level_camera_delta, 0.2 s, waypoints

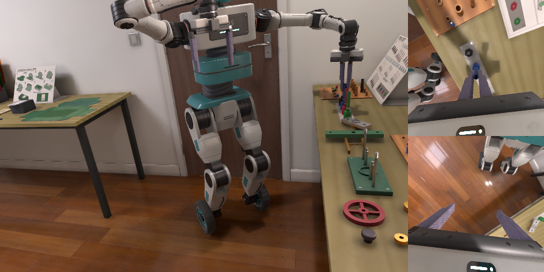R 14 188 1109, 0 100 0, 91 0 42, 128. L 610 405 1360, 0 100 0, 84 0 -55, 14. Base. Camera 1264, -5 39 92, 99 13 0

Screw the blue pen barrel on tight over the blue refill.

R500500500 L500501500500554501496 B500500500
